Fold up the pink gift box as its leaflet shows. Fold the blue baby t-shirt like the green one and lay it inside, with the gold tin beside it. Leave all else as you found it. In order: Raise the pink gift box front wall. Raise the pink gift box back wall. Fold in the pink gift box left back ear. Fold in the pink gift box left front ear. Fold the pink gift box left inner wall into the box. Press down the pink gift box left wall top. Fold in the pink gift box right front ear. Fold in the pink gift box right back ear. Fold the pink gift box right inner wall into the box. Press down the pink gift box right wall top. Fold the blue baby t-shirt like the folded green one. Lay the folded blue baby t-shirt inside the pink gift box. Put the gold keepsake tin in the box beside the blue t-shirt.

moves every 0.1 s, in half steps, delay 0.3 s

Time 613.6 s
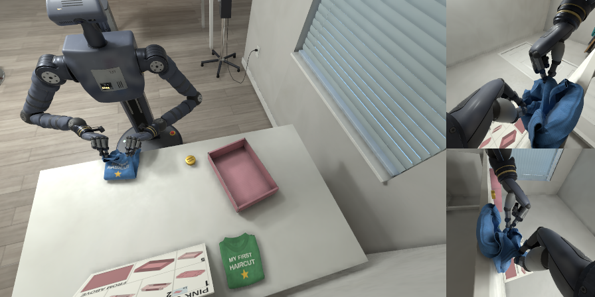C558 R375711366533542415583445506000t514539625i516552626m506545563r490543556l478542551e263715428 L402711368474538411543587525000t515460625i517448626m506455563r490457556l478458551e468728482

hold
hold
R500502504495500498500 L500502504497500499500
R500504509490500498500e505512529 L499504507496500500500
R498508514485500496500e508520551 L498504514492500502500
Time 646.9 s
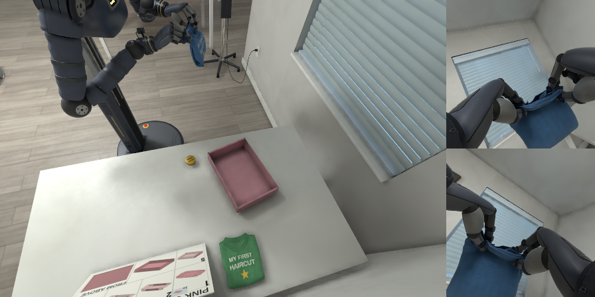C558 R472620458589537527539408494002t514532626i526549625m502550626r490543556l478542551e373648386 L475621480569563464436576508001t512463625i518447626m504446627r487453621l472451609e401649566

B560500501
B564500500
B568500500
B570500500
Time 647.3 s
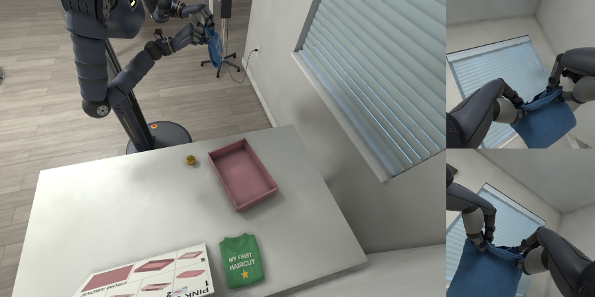C558 R493620458589537527540408494002t514532626i526549625m502550626r490543556l478542551e392648386 L496621480569563464435576508001t512463625i518447626m504446627r487453621l472451609e421649565

B569500500
B567500500
B564500500
B559500500
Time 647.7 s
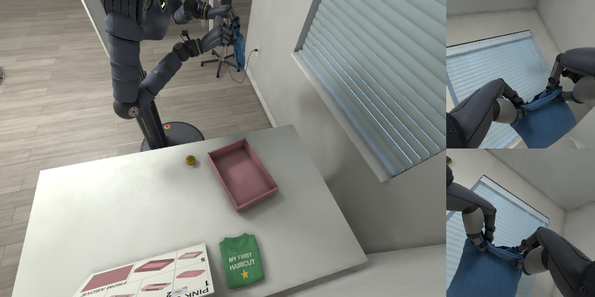C558 R518620458589537527540408494002t514532626i526549625m502550626r490543556l478542551e421648386 L521621479569563464435576508001t512463625i518447626m504446627r487453621l472451609e449649565

B552500500
B545500500
B537500500
B527500500
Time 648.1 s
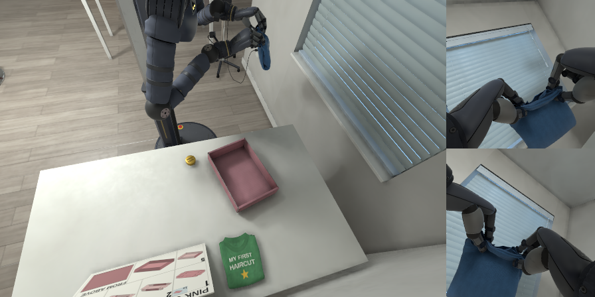C558 R550621458589537527540409494002t514532626i526549625m502550626r490543556l478542551e449648385 L553621479569563464435576508001t512463625i518447626m504446627r487453621l472451609e477649565

B517500500
R494498501500500500500
B501500495
B499500486
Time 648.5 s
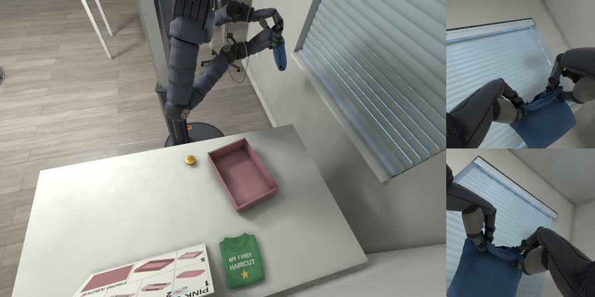C558 R567621458589537527540409494002t514532626i526549625m502550626r490543556l478542551e465648385 L570622479569563464435576508001t512463625i518447626m504446627r487453621l472451609e493649565

B500500475
R501500497 B500500466
L505502496 B500500457
B500500449
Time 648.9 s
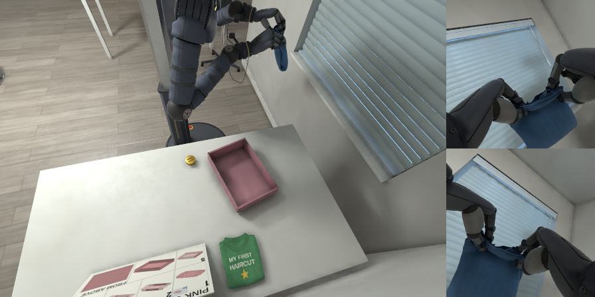C558 R567621457589537526540409494002t514532626i526549625m502550626r490543556l478542551e466648385 L571621478569563463435576509001t512463625i518447626m504446627r487453621l472451609e496649564

L497498499 B500500442
R497500499 B500500435
R499500498 B500500429
L502500499500502500500 B500500425
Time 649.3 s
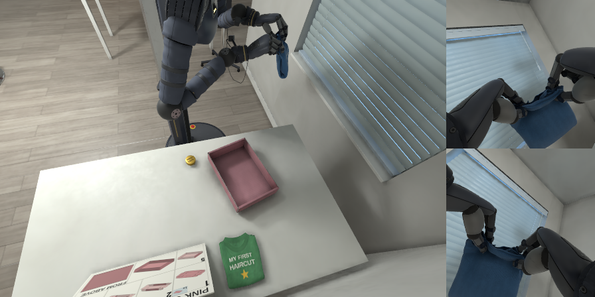C558 R565621446591537516539409490002t514532626i526549625m502550626r490543556l478542551e455648386 L571622467564563456437576516001t513463625i518447626m504446627r487453621l472451609e507649560

L501500497 B500500422
B500500419
B500500417
B500500418
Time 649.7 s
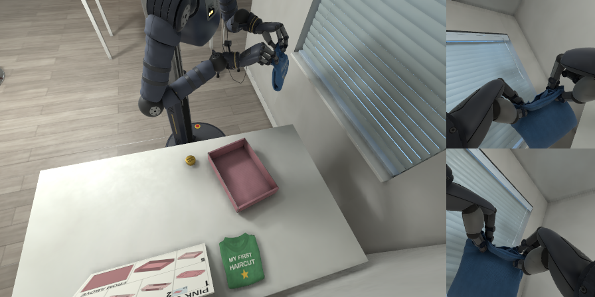C558 R557621427593537498536409482002t514532626i526549625m502550626r490543556l478542551e437648390 L567621446554563444441576528001t513463625i518447626m504447627r487453621l472451609e524649550

B500500419
B500500421
B500500424
B500500430
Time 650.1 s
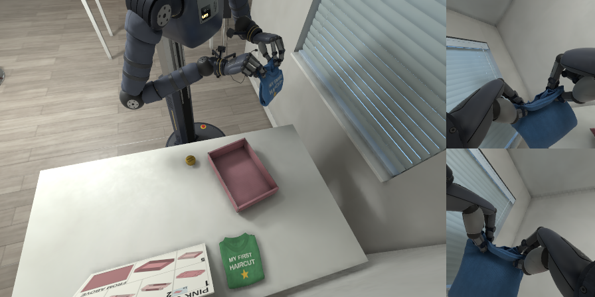C558 R543621407590537476531409474002t514532626i526549625m502550626r490543556l478542551e417648400 L557621423539563433450576542001t513463625i518447626m504447627r487453621l472451609e541649534

B500500436
B500500442
L501500502 B500500449
B500500458
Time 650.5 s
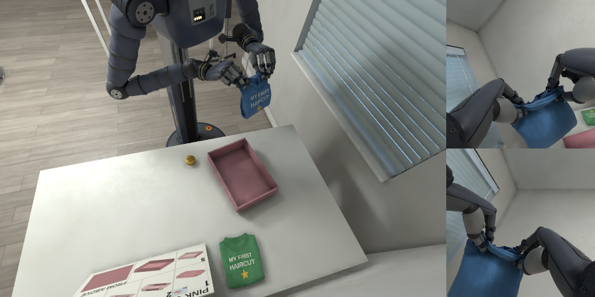C558 R526621391582537456524409467002t514532626i526549625m502550626r490543556l478542551e401648413 L543621403522563425461576552001t513463625i518447626m504447627r487453621l472451609e552649515

B500500467
R501500502 B500500476
L501500502 B500500486
R503500501 L504500503
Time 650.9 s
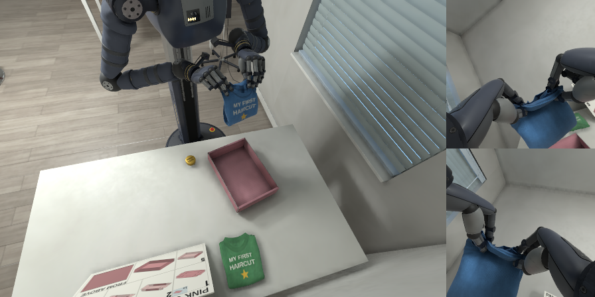C558 R509621382572537442518409464002t514532626i526549625m502550626r490543556l478542551e393648424 L529621391509563423471576558001t513463625i518447626m504447627r487453621l472451609e557649502

L504500503500498500500
hold
hold
hold
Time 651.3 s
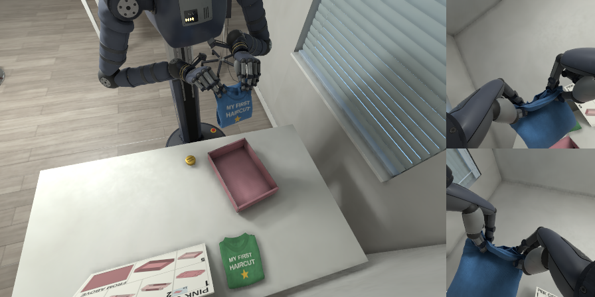C558 R505621380569537438516409463002t514532626i526549625m502550626r490543556l478542551e391648427 L525621388505563422474576560001t513463625i518447626m504447627r487453621l472451609e559648498

R502512495 L502510495
R507526486 L507524488503498501500
R513542476503498501500 L513542476
R518554467504496503500 L518554467504498503500
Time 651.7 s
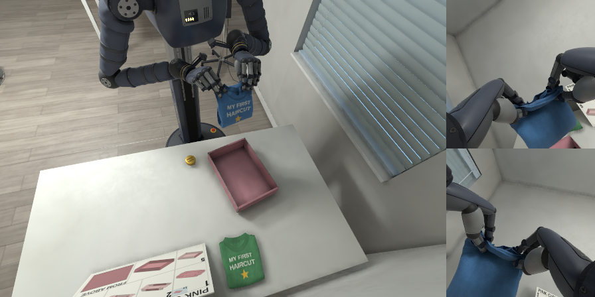C558 R505621380569537439516409463002t514532626i526549625m502550626r490543556l478542551e391648427 L525621388506563422473576559001t513463625i518447626m504447627r487453621l472451609e558649498

R519562460504496503500 L520562462505498502500
R519562460503496501500 L520560462505496502500
R519560460503496501500 L522556461e487508491
R521558459503498501500 L522556461504496503500e487508486
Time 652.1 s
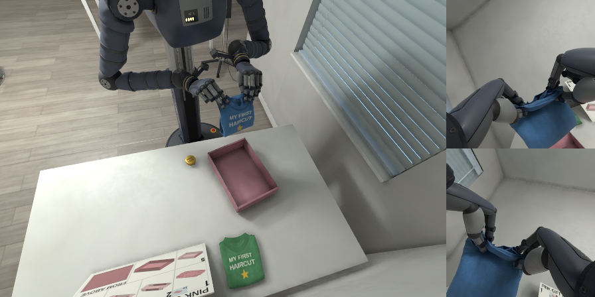C558 R508631374570539440518409462002t514532626i526549625m502550626r490543556l478542551e391648425 L528631383506565424471574561001t513463625i518447626m504447627r487453621l472451609e559649498

R522556457504498503500 L521556459505496502500e491504480
R524554456505498502500 L524552456505498502500e494504474
R523552454506498504500 L525552455e496504473
R524552456506498504500 L525550455505500502500e499502470
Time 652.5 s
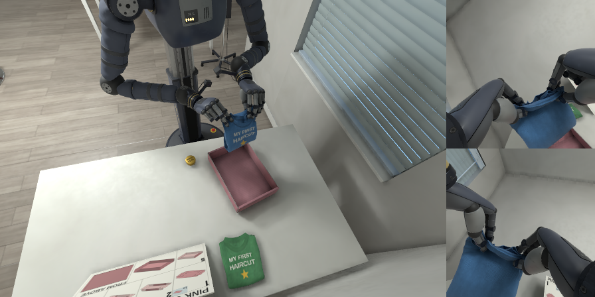C558 R512642366571540443519410461002t514532626i526549625m502550626r490543556l478542551e394649419 L532643375507567426469572562001t513463625i518447626m504447627r487453621l472451609e557650496

R525550453506500504500 L523548454505500502500e499500465
R526548451506500504500 L524546451504500503500
R526546448506500504500 L526546451504500503500
R526546448506500504500 L529544449505500502500
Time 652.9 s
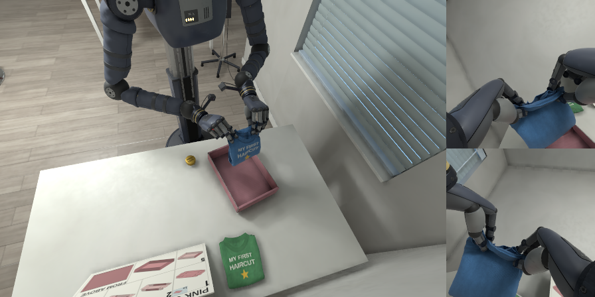C558 R517654357571544445521412458002t514532626i526549625m502550626r490543556l478542551e400650412 L537654366507570429467569564001t513463625i518447626m504447627r487453621l472451609e556650490

R526546448506500504500 L528544447505500502500
R526542448506500504500 L527540450
R520530458506500504500 L522530461503500501500
R513520472 L514520474503500501500
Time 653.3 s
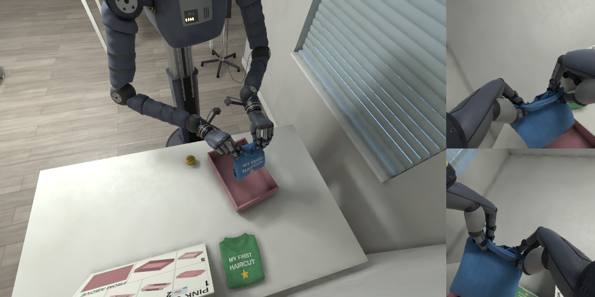C558 R523665344570548448524415453002t514532626i526549625m502550626r490543556l478542551e408651406 L543665353505572431466566567001t513463625i518447626m504447627r487453621l472451609e556650482

R507510488 L505508487
hold
hold
hold
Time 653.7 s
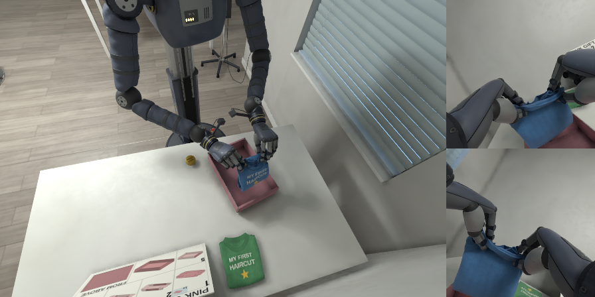C558 R527671336570551449525417451002t514532626i526549625m502550626r490543556l478542551e415650400 L547671346505574432466565568001t513463625i518447626m504447627r487453621l472451609e555649474

hold
hold
hold
R498500501
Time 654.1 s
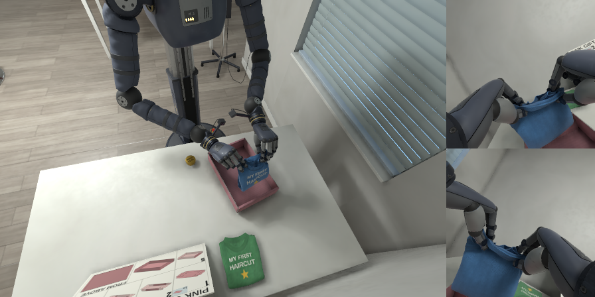C558 R528672336569551449525417451002t514532626i526549625m502550626r490543556l478542551e415650400 L547671346505574432466565568001t513463625i518447626m504447627r487453621l472451609e555649473

hold
hold
hold
hold
R503514488504500503500 L506514489504500503500
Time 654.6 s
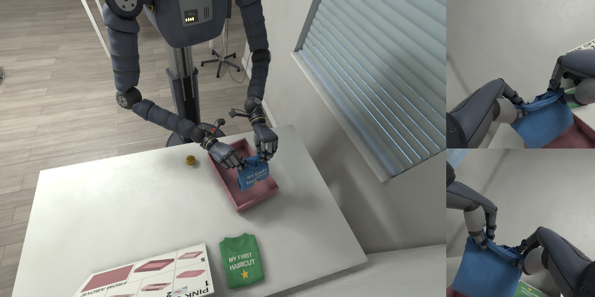C558 R527672336569551449525417451002t514532626i526549625m502550626r490543556l478542551e415650400 L547671346505574433466565568001t513463625i518447626m504447627r487453621l472451609e555649473

R509528476506500504500 L510528478506500504500
R511534473508500503500 L511534473508500503500e489498472
R511534475508500503500 L511536475508500503500e488498475
R507534481506500504500 L509534481506500504500e493496477
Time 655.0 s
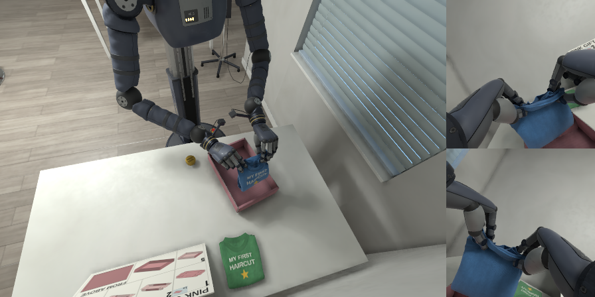C558 R528673335569552450526417450002t514532626i526549625m502550626r490543556l478542551e416650399 L547672345504574433465564569001t513463625i518447626m504447627r487453621l472451609e555649472

R507532488506500504500 L507532486506500504500
R505534491506502504500 L505534491506500504500
R505536491506500504500 L505534491505500502500
R503538492506500504500 L503536492505500502500
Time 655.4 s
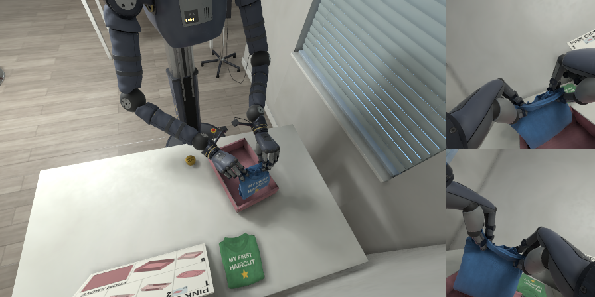C558 R530680330568556453528421446002t514532626i526549625m502550626r490543556l478542551e420649395 L549680339502578437463559572001t513463625i518447626m504447627r487453621l472451609e553648466

R503536492506500504500 L504536494
R502530495506500504500 L503534496504498503500
R501526497506500504500 L500528500504498503500
R497522504505500502500 L499520503505500502500
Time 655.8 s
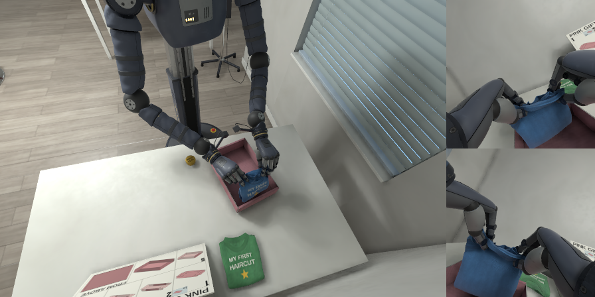C558 R531688328566560455529424442002t514532626i526549625m502550626r490543556l478542551e424648394 L550688338501580441462555574001t513463625i518447626m504447627r487453621l472451609e551648463

R496518511504500503500e498500501 L495516509
R492514517504500503500e490502507 L492514517505500502500
R488512521505500502500e486506513 L489514523
R485512525505500502500e483508517 L488512526504500503500
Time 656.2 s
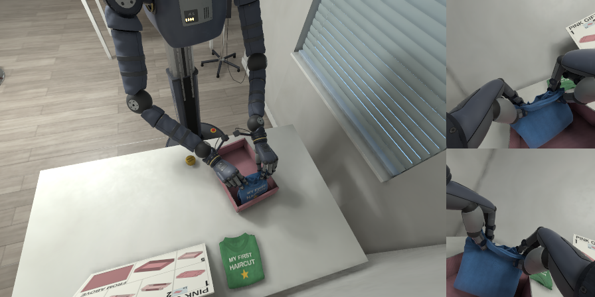C558 R531694328565563458531427439002t514532626i526549625m502550626r490543556l478542551e427648393 L550694337499582443461552576001t513463625i518447626m504447627r487453621l472451609e549648461

R486512526504500503500e483508517 L488512526504500503500
R489514523504500503500 L489514523505500502500
R490516520506500504500 L490516520505500502500
R491516518506500504500 L491518518505500502500
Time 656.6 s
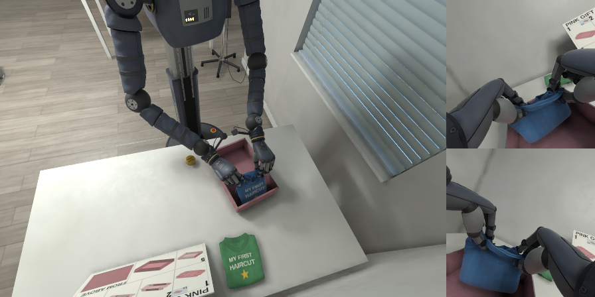C558 R529698332564565460532430436002t514532626i526549625m502550626r490543556l478542551e425649395 L548697342498584445460550577001t513463625i518447626m504447627r487453621l472451609e549649464

R489518518505500502500 L491518518504500503500
R491518518505500502500 L491518519504500503500
R491516518505500502500 L491516518504500503500
R496510511 L493508510
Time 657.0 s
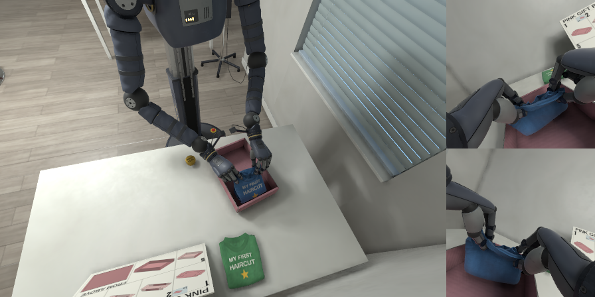C558 R526701337562568462534433434002t514532626i526549625m502550626r490543556l478542551e422650399 L546701346497586448460546579001t513463625i518447626m504447627r487453621l472451609e550650467

R499502503501500502500 L499502503
R500500500
hold
L500500500
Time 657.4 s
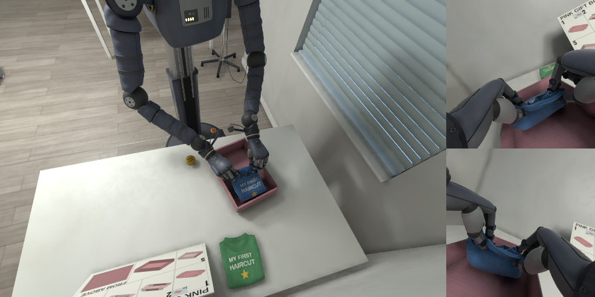C558 R525704340562570464534435432002t514532626i526549625m502550626r490543556l478542551e421651401 L544704350496587450459544580001t513463625i518447626m504447627r487453621l472451609e549650469

hold
R499502503 L497504504502500499500
R495510509503500501500 L495510509503500501500
R493516514505500502500 L493514514504500503500
R493516514505500502500 L493516514505500502500
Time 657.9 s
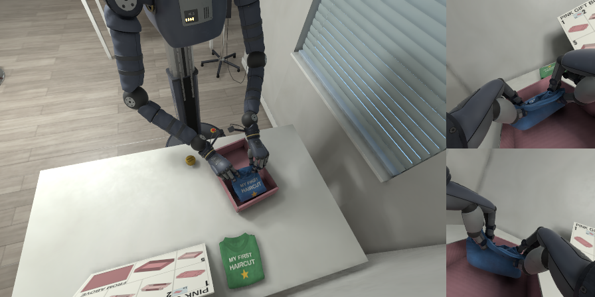C558 R525704340561570464534436432002t514532626i526549625m502550626r490543556l478542551e421651401 L544704350496587450459544580001t513463625i518447626m504447627r487453621l472451609e549650469

R493514512504500503500 L493516514505500502500
R494516511504500503500 L494516511505500502500
R494516511505500502500 L494516511
R493516510 L496516511503500501500
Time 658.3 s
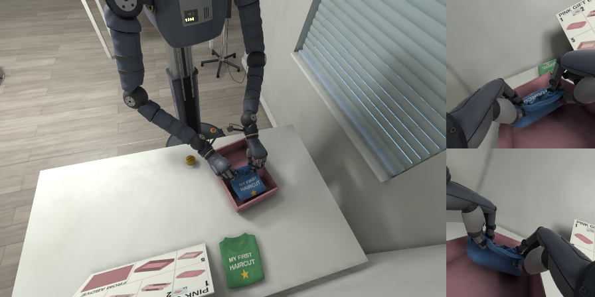C558 R524707342561572466535437430002t514532626i526549625m502550626r490543556l478542551e420652403 L543706352495588452458542581001t513463625i518447626m504447627r487453621l472451609e549651470

R495514509 L495516509
R495516509501500502500 L495514509503500501500
R496512506 L496512506
R497506504
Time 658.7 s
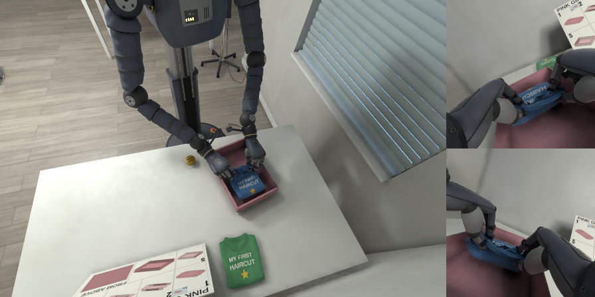C558 R522710345560574469536440428002t514532626i526549625m502550626r490543556l478542551e420652404 L542710355494589455458539582001t513463625i518447626m504447627r487453621l472451609e549651471

hold
hold
hold
hold
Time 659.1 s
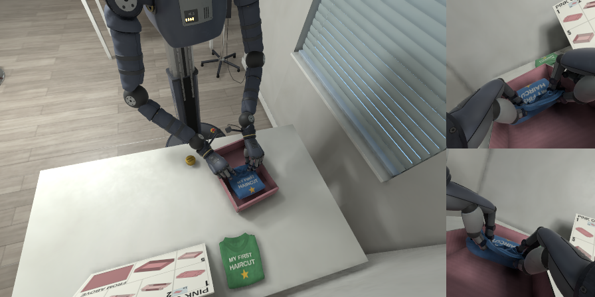C558 R522713346559574469536441428002t514532626i526549625m502550626r490543556l478542551e420652404 L541713356494590456458538583001t513463625i518447626m504447627r487453621l472451609e548651472

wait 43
Rt504526491i495491497m503490495 Lt504476491i502514495m500506496r500499501l500499500
Rt502513496i498502500m504501498r500499502l501499502 Lt503490496i503502499m500496499r500490502l497491501
Rt502494498i500518501m504518500r500498506l501498505 Lt502510499i502485501m500485499r499480502l499477501
Rt501485499i500526501m502523500r500498509 Lt501521499i500477499m500481499r499474501l501476500
Rt501482499i499524498m502525499r500498507l500499504 Lt500524499i500476498m500484499r501482499l502483499
Rt500487500i498516498m501514500r500499505 Lt500515500i500486499m500488500r502492498l501491499
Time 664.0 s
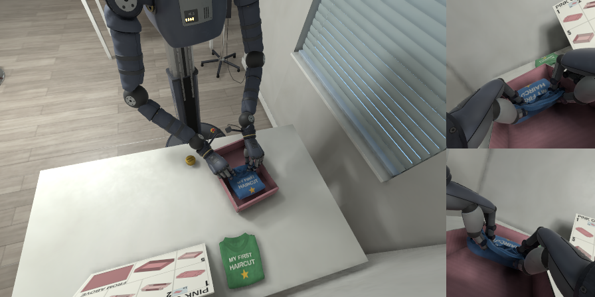C558 R521713346559574469536441428003t514532626i525550626m503551626r490543556l478541551e420652404 L541713356493590456458538583002t514463625i521447626m504445626r487450622l471449610e548651472

Rt500496500i499506499m501506500r500500502l500500502 Lt500505500r501494498l501494499
Rr500500501 Li500500501m500497500
Rm500499500l500500502 Lt500499500i500501500
Ri500499500 Lt500499500r500499500l500499500
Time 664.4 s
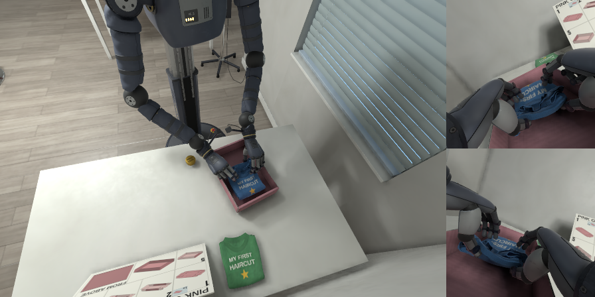C558 R521713346559574469536441428047t515516624i524577625m506578625r490540565l478539557e420652404 L541713356493590456458538583047t515485624i521422625m504424625r488426622l472424610e548651472

Rl501500501
hold
R501500502
L499500503
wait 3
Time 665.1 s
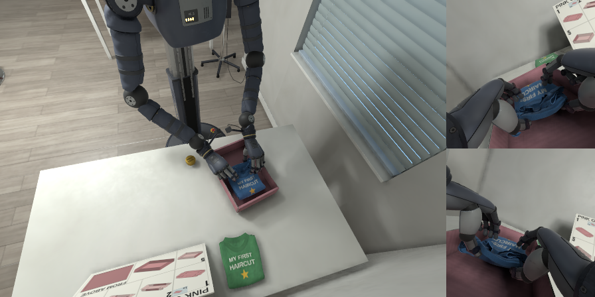C558 R521713346559574469536441428046t515516625i523577625m506577625r490540566l479540559e420652404 L541713356493590456458538583046t515484624i521423626m504423625r488422621l472420609e548651472

hold
R498498501 L498498501
R499498503
R497498504 L499498503
R498498505 L498498505e495504509
R494498507 L495498509e494504511
R494496511 L493496512e498502514
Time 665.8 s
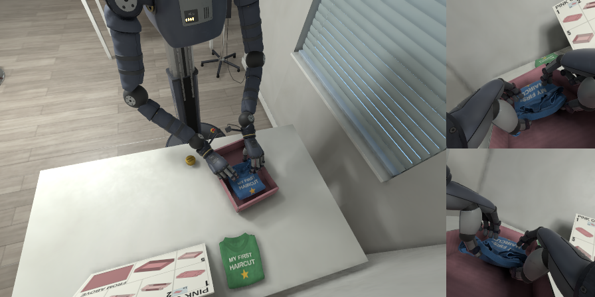C558 R521713347559574469536441428046t515516625i523577625m506577625r490540566l479540559e420652405 L541712356493590456458538583046t515484624i521423626m504423625r488422621l472420609e548651472

R492496515 L494496516
R492496515 L492496517
R492494515 L492496517
R492492517 L492492515
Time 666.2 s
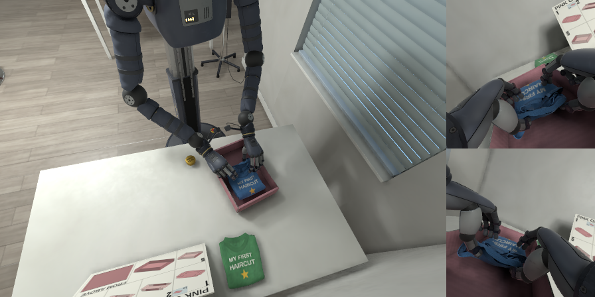C558 R521712348559574469536441428046t515516625i523577625m506577625r490540566l479540559e418653406 L540712358493590456458538583046t515484624i521423626m504423625r488422621l472420609e548652474

R491494518e484500508 L492492515
R492492517 L491492518
R492492517 L491492518
R492490515 L493490514
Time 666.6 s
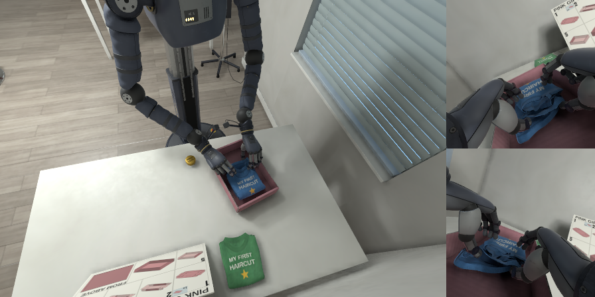C558 R519711352559574469536441428046t515516625i523577625m506577625r490540566l479540559e415653409 L538711361494590456458538582046t515484624i521423626m504423625r488422621l472420609e548652478

R493488510 L493490510
L496494506
hold
R500500500
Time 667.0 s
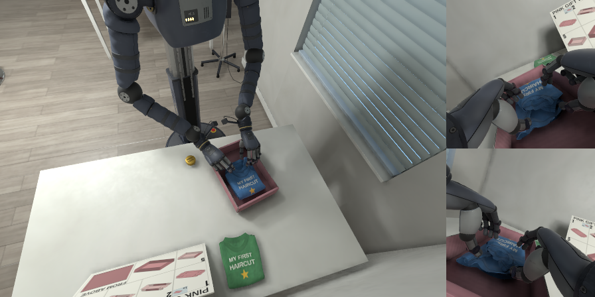C558 R517709355559574469536441428046t515516625i523577625m506577625r490540566l479540559e412653411 L537709365494590456458538582046t515484624i521423626m504423625r488422621l472420609e549653481

hold
hold
hold
hold
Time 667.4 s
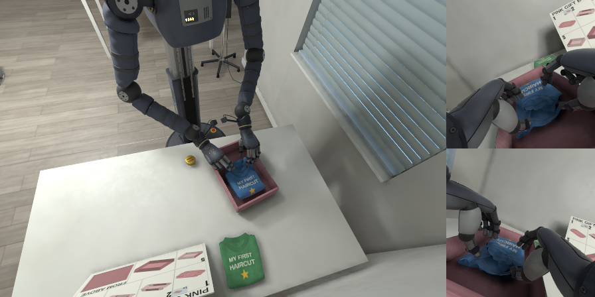C558 R517708356559574469536441428046t515516625i523577625m506577625r490540566l479540559e411653412 L536708366493590456458538583046t515484624i521423626m504423625r488422621l472420609e549653482

R498484505 L497484504
R497470508 L497470508
R494462511 L494462511
R494462511 L493462512
R494464511 L493464512
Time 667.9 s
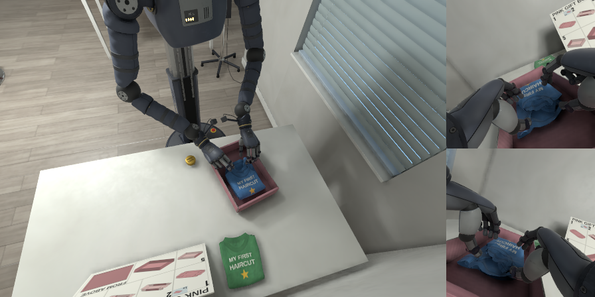C558 R516706357559574469536441428046t515516625i523577625m506577625r490540566l479540559e410653413 L536706366494590456458538582046t515484624i521423626m504423625r488422621l472420609e550652483

R494464511499500498500 L494464511497500499500
R493464512497500499500 L494466511
R493464514496500497500 L493466514497500499500e502500519
R492466515 L492464515497500499500
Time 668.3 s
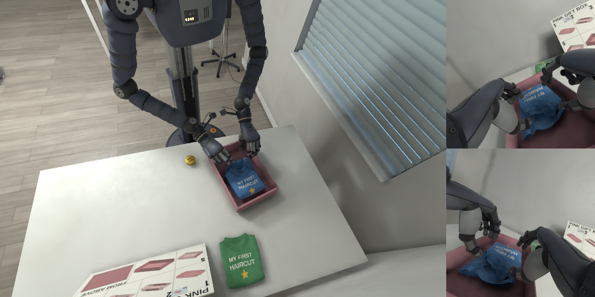C558 R515698359559574469536441428046t515516625i523577625m506577625r490540566l479540559e406653416 L535698369494589456458538582046t515484624i521423626m504423625r488422621l472420609e553651485

R492468515497500499500 L493468514497500499500
R495480509 L495480509
hold
hold
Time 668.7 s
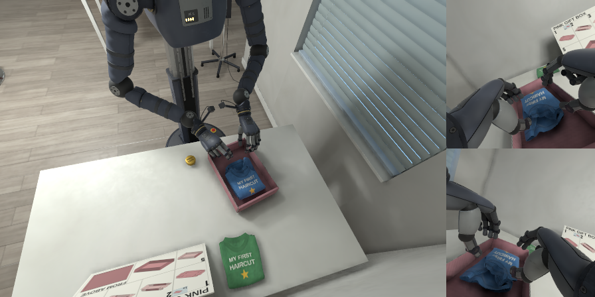C558 R514691362560573467535439429046t515516625i523577625m506577625r490540566l479540559e402652418 L533690372494588454458540581046t515484624i521423626m504423625r488422621l472420609e554651489

hold
hold
Rt500497500i499504501m500496498
Rt500488501i497514502m499480487
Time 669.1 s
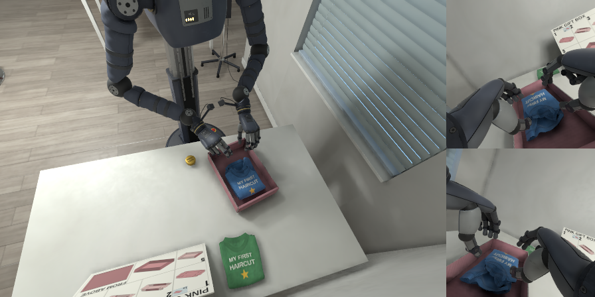C558 R513689363560573467536439430046t515516625i523577625m506577625r490540566l479540559e401651418 L533689372494588454458540581046t515484624i521423626m504423625r488422621l472420609e555651490

Rt500479500i495520500m499472471
Rt500476498i494521498m500472458
Rt500482498i494515497m501486464
Rm501495479
Rm501499492
